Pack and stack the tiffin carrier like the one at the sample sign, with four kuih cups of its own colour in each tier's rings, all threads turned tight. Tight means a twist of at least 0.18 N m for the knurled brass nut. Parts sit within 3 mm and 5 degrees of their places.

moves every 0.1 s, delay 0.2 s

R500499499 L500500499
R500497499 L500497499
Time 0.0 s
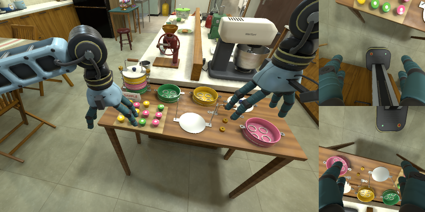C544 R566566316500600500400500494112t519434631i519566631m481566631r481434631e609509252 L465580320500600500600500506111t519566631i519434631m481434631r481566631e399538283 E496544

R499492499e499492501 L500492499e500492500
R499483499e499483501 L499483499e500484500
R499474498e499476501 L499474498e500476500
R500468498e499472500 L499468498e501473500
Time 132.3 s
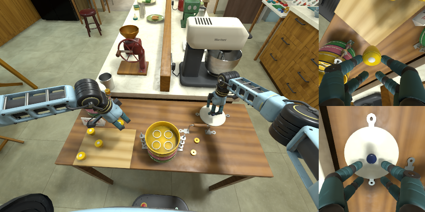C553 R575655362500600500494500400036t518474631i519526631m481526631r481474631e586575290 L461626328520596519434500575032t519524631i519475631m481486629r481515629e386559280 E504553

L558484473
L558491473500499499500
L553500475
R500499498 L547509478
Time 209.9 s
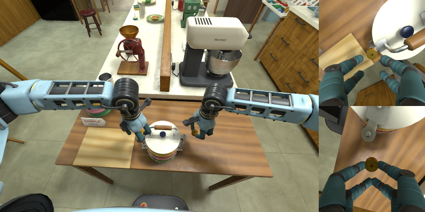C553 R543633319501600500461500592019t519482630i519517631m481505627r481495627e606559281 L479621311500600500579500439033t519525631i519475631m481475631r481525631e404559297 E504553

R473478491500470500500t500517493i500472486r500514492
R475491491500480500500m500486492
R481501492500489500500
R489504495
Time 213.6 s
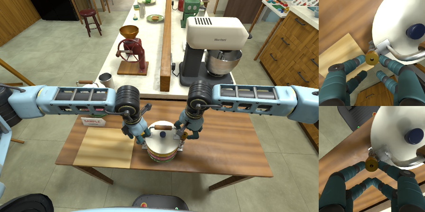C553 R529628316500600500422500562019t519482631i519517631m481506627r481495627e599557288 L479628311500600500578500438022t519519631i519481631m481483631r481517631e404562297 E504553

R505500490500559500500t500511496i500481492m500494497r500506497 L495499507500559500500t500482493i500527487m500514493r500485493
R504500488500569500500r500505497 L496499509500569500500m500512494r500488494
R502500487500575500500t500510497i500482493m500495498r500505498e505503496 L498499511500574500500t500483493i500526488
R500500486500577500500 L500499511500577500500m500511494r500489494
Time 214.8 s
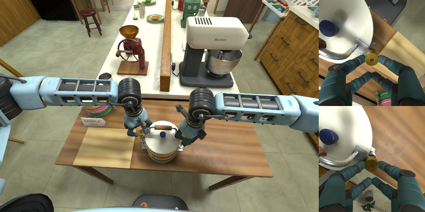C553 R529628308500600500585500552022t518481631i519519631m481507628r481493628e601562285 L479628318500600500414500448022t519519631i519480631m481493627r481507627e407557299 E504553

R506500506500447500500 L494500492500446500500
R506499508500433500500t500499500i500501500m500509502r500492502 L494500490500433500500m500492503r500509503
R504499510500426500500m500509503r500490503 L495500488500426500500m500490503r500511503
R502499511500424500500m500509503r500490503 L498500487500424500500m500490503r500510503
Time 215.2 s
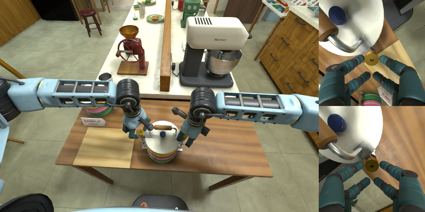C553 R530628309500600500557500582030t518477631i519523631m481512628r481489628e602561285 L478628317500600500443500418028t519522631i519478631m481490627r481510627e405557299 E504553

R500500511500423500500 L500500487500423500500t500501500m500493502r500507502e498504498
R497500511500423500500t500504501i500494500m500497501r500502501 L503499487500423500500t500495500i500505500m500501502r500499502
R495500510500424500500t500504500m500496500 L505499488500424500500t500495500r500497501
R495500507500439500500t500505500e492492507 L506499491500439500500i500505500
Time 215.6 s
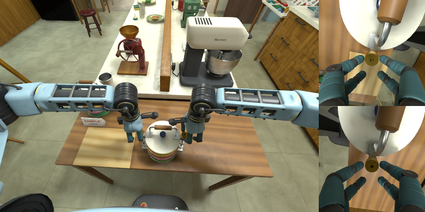C553 R531628312500600500486500599030t518477631i519523631m481520631r481480631e601559286 L477628314500600500514500401029t519522631i519477631m481480630r481520630e404560297 E504553

Rt500505499i500493498m500493498r500506498e496493504 L504500494500463500500t500496499i500507498m500507498r500493498
R499499500501493500500t500514495i500477490m500479491r500520491 L500500498500493500500t500485494i500523490m500521490r500479490
R502499496500519500500t500522489i500466480m500468481r500531482 L497500501500519500500t500477489i500534481m500532481r500468481
R504499493500541500500t500520490i500468482m500476485r500524486 L496499504500541500500t500480490i500531483m500524486r500476486
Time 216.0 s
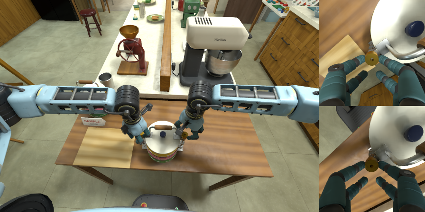C553 R530628315500600500424500565022t518481631i519519631m481514630r481485630e599557288 L479628311500600500576500436021t519519631i519481631m481485630r481515630e404561297 E504553

R505499491500558500500t500519492i500471485m500484491r500516491 L495499507500558500500t500480492i500529486m500516492r500484492
R504499488500569500500t500517493i500473487m500486493r500514493 L496499509500569500500t500482493i500528487m500514493r500486493
R502498487500574500500t501516494i500474488m500487494r500513494 L498499511500574500500t500483493i500527487m500513493r500487493
R500499486500577500500m500488494 L500499511501577500500t500484494i500525489m500512494r500488494
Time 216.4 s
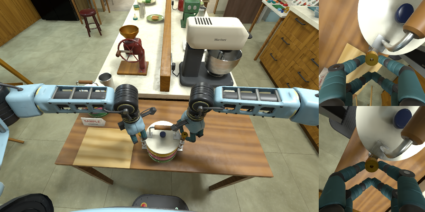C553 R531628314500600500460500592019t518482630i519517631m481505626r481494626e600558287 L477628312500600499540500408018t519517630i519482631m481495626r481505626e404561297 E504553

R497499487500577500500t501515495i500475489r500512494 L503499511500578499500t500485494i500523490m500510495r500490495
R495499488500575500500t500514495i500477490m500489495r500511495 L505499510500575500500t500486495i500522491m500509496r500491496
R493499490500571500500i500478490m500491495r500509495 L507499508500571500500i500521491m500508496r500492496e509492507
R494499492500555500500t500507498i500488496m500495498r500505498 L506499505500555500500t500493498i500511496m500504498r500496498
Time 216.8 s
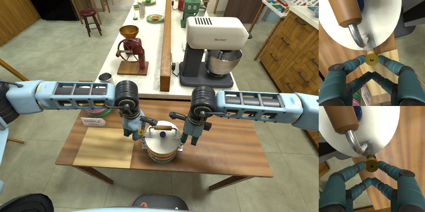C553 R531628310500600500544500590019t519482630i519518631m481505627r481494627e602560285 L477628316500600500456500410019t519517630i519482631m481494627r481506627e404559298 E504553

Rt501500500i500499500m500500499r500501500 Lt500499500i500501500m500501500r500500499
R499499498500507500500t500498500i500502500m500502500r500498500 L501499499500506500500t500502500i500498500m500498500r500502500
R502499500500485500500t500496500i500504500m500504500r500496500e502495500 L498499497500485500500t500504500i500496500m500496500r500504500
R504499503500465500500t500496500i500504500m500504500r500496500 L496500495501465500500t500504500m500496500
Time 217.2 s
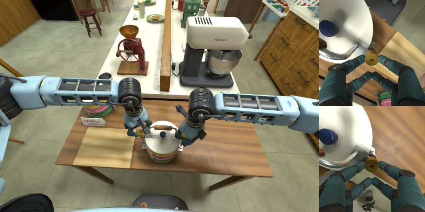C553 R529628308500600500585500552022t519481631i519519631m481506628r481493628e601563285 L479628318500600500415500448021t519518631i519481631m481494627r481507627e407557300 E504553

R505499506500446500500m500503500 L494500492500446500500i500497500
R505500508500433500500t500501500m500509502r500492502 L494500490500433500500t500501500i500499500m500491502r500508502
R505500510500426500500t500501500m500510502r500490502 L495500488500426500500m500490503r500510503
R503500511500424500500t499500500m500510502r500490502 L498499487500424500500m500490503r500510503
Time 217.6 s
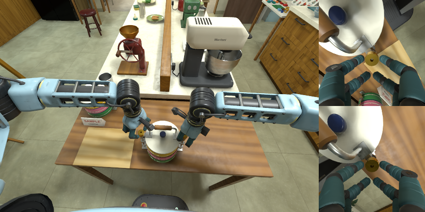C553 R530628309500600500557500582030t519477631i519523632m481510628r481489628e601561285 L478628317500600500443500418029t519523631i519477631m481490628r481510627e406557299 E504553

R500499511500423500500t500499501m500507502r500493502 L500500487500423500500m500493502r500507502
R497499511500423500500t500504501i500494500m500499502r500501502 L503499487500423500500t500496500i500505500m500502501r500499501e500506499
R495499510500424500500t500505500m500498501 L505500488500424500500r500497501e501506500
R495500507500439500500t500506500i500494500m500496501 L505499491500439500500t500496500i500505500
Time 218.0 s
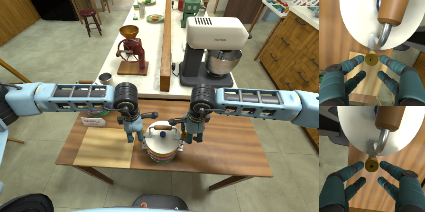C553 R531628313500600500475500597030t518477631i519523632m481521630r481479630e601559286 L477628313500600500525500403029t519522631i519477631m481479631r481520630e404560297 E504553

Rt500505498i500493497m500494498r500506498 Lt499500500i500501500m500501500r500501500
R499499500500493500500t500513494i500480491m500482492r500518492 L501500498500493500500t500490496i500517494m500515494r500485494
R502499497500519500500t500519491i500471485m500474487r500526487 L498500501500519500500t500479491i500531484m500528485r500472485
R504499494500541500500t500517493i500474488m500482491r500518491e504501497 L496500504500541500500t500475488i500536478m500533479r500467480
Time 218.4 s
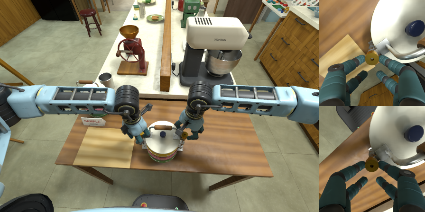C553 R530628315500600500424500564021t519481631i519519631m481515630r481484630e599558288 L478628311500600500576500436023t518520631i519480631m481483631r481518631e404561297 E504553

R505499491500558500500m500489495e507501495 L496499507501558500500t500478490i500534481m500521487r500479487
R504499489500569500500i500476489m500490495r500510495e507501495 L497499510501570500500i500533482m500519489r500481489
R502499487500575500500t500516494e506505495 L499499511500576500500t500480491i500532483m500517490r500482490
R500499487500577500500i500477490m500491496r500509496e504507496 L501499512500578500500t500481492i500530484m500517491r500483491
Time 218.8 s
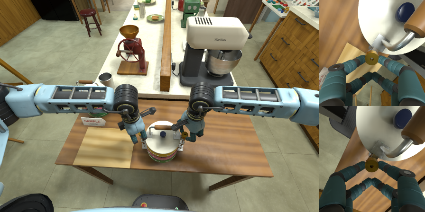C553 R531628314500600500460500592019t518482630i519518631m481505626r481494626e600558287 L477628312500600500540500409018t518517630i519482631m481495626r481506626e404561297 E504553

R497499487500577500500t500515495m500492496e501508498 L504499511500578500500i500529485m500516491r500484491
R495499488500575500500i500478491r500508496 L506499509500576500500t501482493i500528486m500515492r500485492
R493499489500571500500t500514495m500493496 L508499507500572499500t501483493i500527487m500514492r500486492
R494499492500556500500i500479492m500494497r500507497 L507499505500557500500t501483494m500513493r500487493
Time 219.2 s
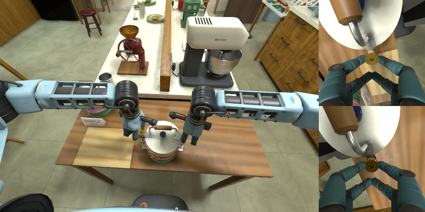C553 R531628310500600500544500590019t518482631i519518631m481506627r481494627e602560285 L477628317500600500457500410018t518517630i519482631m481495627r481506626e404558298 E504553

R496499495501535500500t501512496i500481492m500495498r500505498 L505499502500536500500t500484494i499526488
Rt501511496i500482493m500496498r500504498 Li499525488m500512493r500488494
Rr500504498 Li499525489m500512494
R500499498t500510497i500483494m500497499r500503499 Lt500485494i499524489m500511494r500489494
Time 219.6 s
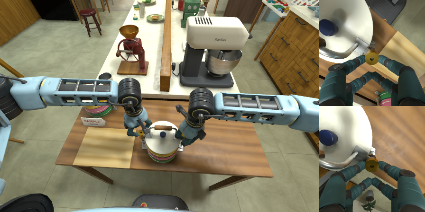C553 R529628308500600500586500550020t518482631i519518631m481506627r481494627e601562285 L479628319500600500414500449019t519518630i519482631m481495627r481506627e407557299 E504553

Ri500484494m500498499
Rr500502499 Lt500485495i499524490m500510495r500490495
Rm500498499 Lt500488496i499520492m500507497r500493497
Rt500509497i500485494m500499499r500501499 Lt500492498i499513496m500501500r500499500
Ri500486495m500499500 Lt500494499i499511497m500498501r500502501
R501499498r500501500 Li499510497
Ri500485494r500502499 Lt500494498m500498500r500502500
Ri500484494m500498499 Lt500495499i499510497r500502501
Li499509497m500498501
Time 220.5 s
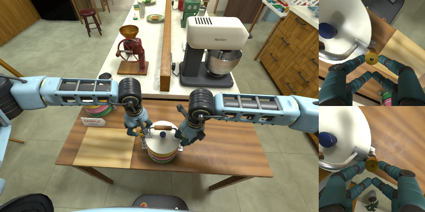C553 R529628307500600500588500548020t519482631i519518631m481507627r481493627e601562285 L479628319500600500412500452020t519518631i519481631m481492628r481509628e407557299 E504553

Ri500485494 Li499509497
Li499509497r500501500
Rt500507498i500489496m500499500r500501500 Lt500497499i499507498
R501499498500498500500t500502499i500496499 L500500498500498500500t500499500i500502500
R502499499500495500500t500499500i500501500m500501500r500499500 L500499497500495500500t500501500i500499500
R503499500500485500500t500497500i500503500m500503500r500497500 L498499496500484500500t500503500i500497500m500497500r500503501
R504499502500472500500t500495500i500505500m500505500r500495500 L497500495500472500500t500505500i500495500m500495500r500505501
R505499504500454500500 L495500494500454500500
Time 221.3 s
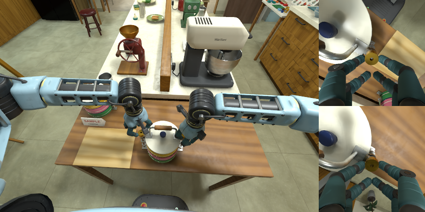C553 R529628307500600500586500551023t519481631i519520631m481507627r481492628e601562285 L479628318500600500414500449023t519519631i519480632m481491629r481510628e407557299 E504553

R506499507500439500500t500499500i500502500m500507501r500493501 L494500492500439500500t500502500i500499500m500493501r500506501e494501496
R505500510500429500500m500509502r500492502 L495499490500429500500m500493501r500507501e494501496
R504500511500425500500m500509503r500491503 L497499488501425500500m500493501r500507501e495504496
R501500511500423500500m500507503 L499499487500423500500m500494501e496508496
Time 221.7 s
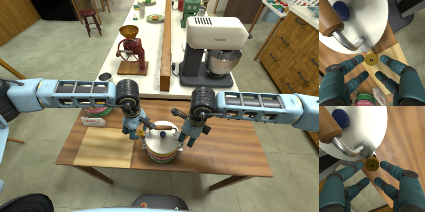C553 R531628309500600500548500588031t519477631i519524631m481513628r481486628e602561285 L477628317500600500452500412031t519524631i519476632m481484629r481516630e405558299 E504553

R498499511500423500500t500505500i500494500m500499502r500501502 L502500487500423500500t500494500i500507499m500502501r500497501e499508498
R496499510500424500500 L504500487500424500500m500502501r500497501
R494499508500429500500t500505500i500494500m500496500 L505500489500429500500t500494500m500503501r500496501
R496499505500450500500t500504499i500492498m500493498r500506498 L504499493500451500500t500495498i500507498m500505499r500494498
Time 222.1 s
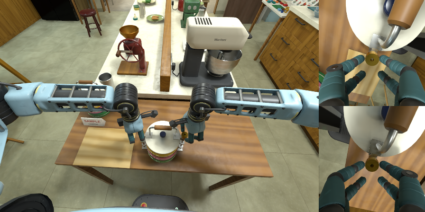C553 R531628313500600500464500593025t519480631i519521631m481519631r481481631e601558286 L477628313500600500536500407025t519521631i519479631m481480630r481520631e404560297 E504553

R498499502500477500500t500513494i500478490m500480491r500520491 L502499496500477500500t500485494i500522491m500520492r500480491
R501500498500507500500t500520490i500468483m500471484r500529484 L499499500500507500500t500477488i500533482m500531483r500470482
R503500495500530500500t500517492i500472486m500480489r500520489 L497499503500530500500t500479490i500529485m500523487r500477487
R505499492501550500500t500516494i500473488m500488494r500512494 L495499506500550500500t500480492i500528486m500514492r500486493
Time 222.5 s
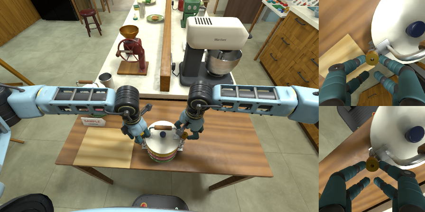C553 R530628315500600500423500564020t519483630i519519631m481507627r481493627e599557288 L478628311500600500576500436019t519518631i519483631m481492628r481507627e404562297 E504553

R505499490501564500500t500515495i500475489m500489495r500511495e506502495 L495499508500564500500t500482493i500526488m500512494r500488495
R503499488500573500500 L497499510501572500500t500483493i500525488m500511494r500489495
R501499487500576500500t500514495i500476490m500490496r500510496 L499499511501576500500t500484494i500524489m500510495r500490495
R499499487500577500500t500513495i500478491m500492496r500508496 L502499511500578500500i500522491m500509496r500492496
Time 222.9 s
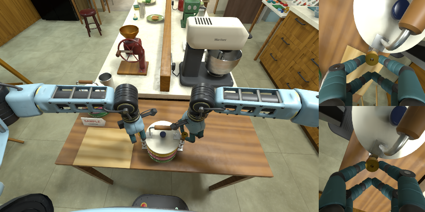C553 R531628313500600500469500595019t519483630i519518631m481505627r481494627e601558286 L477628313500600500531500405019t519518630i519483631m481494627r481505626e404560297 E504553

R497499487500577500500t500512496i500481492m500494497r500506497 L504499511500577500500t500485495i500521491m500508496
R495499489500573500500t500511497i500483494m500496498r500504498 L506499509500573500500t500486495m500507496r500493497e507492506
R494499491500566500500t500508498i500487496m500497499r500503499 L507499507500565500500t500490497i500516494m500505498r500495498
R496499494500544500500t500503499i500496499m500499500r500501500 L505499503500544500500t500496499i500505498m500502499r500498499
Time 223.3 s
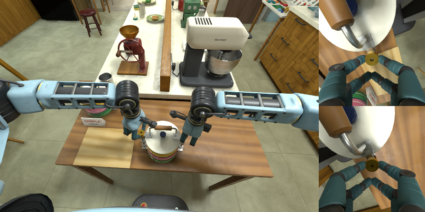C553 R531628309500600500553500585020t519483631i519519631m481506627r481494627e602560285 L478628317500600500447500415019t519518631i519482631m481494627r481505626e405558298 E504553

R498500496500520500500t500499500i500501500m500501500r500499500 L502499501500520500500t500501500i500499500m500499500r500501500
R501500499500495500500t500497500i500503500m500503500r500497500 L499499498500495500500t500503500i500497500m500497500r500503500
R503500501500475500500t500496500i500505500m500505500r500495500 L497499496500475500500t500505500i500496500m500496500r500505500
R505500504500455500500t500495500i500505500m500511502r500489502e503491500 L495500493500455500500r500504500
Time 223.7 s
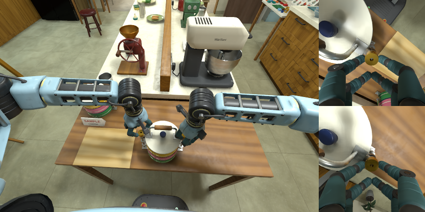C553 R529628308500600500585500553023t519481631i519520631m481507628r481492628e601562285 L479628318500600500415500448022t519519631i519480631m481492628r481506627e407556300 E504553

R506499507500439500500t500497500i500502500m500512503r500489503 L494500491500439500500t500501500i500498500m500494501r500507501
R505499509500429500500t500499500m500510503r500490503 L495500489500429500500m500491502r500509503
R504499511500425500500t500501500m500507502 L496499488500425500500t499500500m500491503r500510503
R501499511500423501500r500496501 L499499487500423500500t500501500m500492503r500508503
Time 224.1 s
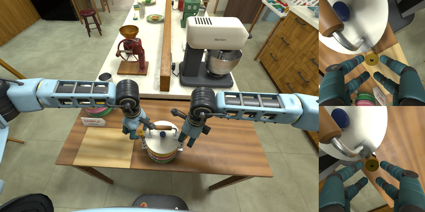C553 R531628309500600500548500588032t519476631i519524631m481517630r481483630e602561285 L477628317500600500452500412029t519523631i519477631m481487628r481512627e405558299 E504553

R498499511500423500500t500505500i500494500m500496500r500504500 L501500487500423500500t500495500i500505500m500501502r500499502e498505498
R496500510500424500500t500505500m500495500 L504500488500424500500t500495500m500503501r500498501
R494500509500429500500t500505500i500494500m500495500r500505500 L506500489500429500500i500505500m500504500r500496500
R496500506500450500500t500503499i500495498m500496499r500504499 L505499493500450500500t500498499i500504499m500504499r500497499
